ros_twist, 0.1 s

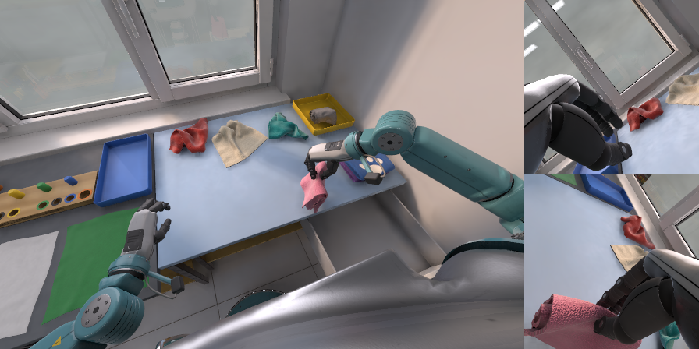R 400 -280 859, 1 0 -100, 74 67 1, 6, tips 12 30 125, 22 49 125, 4 52 126. L 426 141 847, 61 -18 -77, -77 10 -63, 20, tips 15 -29 124, 21 -64 125, 4 -64 125. Base. Head -20 54. Camera 154 -25 1307, 55 -20 -81, -34 -94 0

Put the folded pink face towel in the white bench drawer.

right_twist: {linear: {x: -0.082, y: -0.164, z: -0.002}, angular: {x: 0.05, y: 0.02, z: -0.59}}
right_gripper: {position: 0.000}
right_thumb: {thumb_x: 0.000, thumb_y: 0.000, thumb_z: 0.000}
right_index: {index_x: 0.000, index_y: 0.000, index_z: 0.000}
right_middle: {middle_x: 0.000, middle_y: 0.000, middle_z: 0.000}
left_twist: {linear: {x: 0.000, y: 0.000, z: 0.000}, angular: {x: 0.00, y: 0.00, z: 0.00}}
left_gripper: {position: 0.021}
left_thumb: {thumb_x: 0.000, thumb_y: 0.000, thumb_z: 0.000}
left_index: {index_x: 0.000, index_y: 0.000, index_z: 0.000}
left_middle: {middle_x: 0.000, middle_y: 0.000, middle_z: 0.000}
cmd_vel: {linear: {x: 0.000, y: 0.000}, angular: {z: 0.00}}
head: {pan: 0.00, tilt: 0.00}
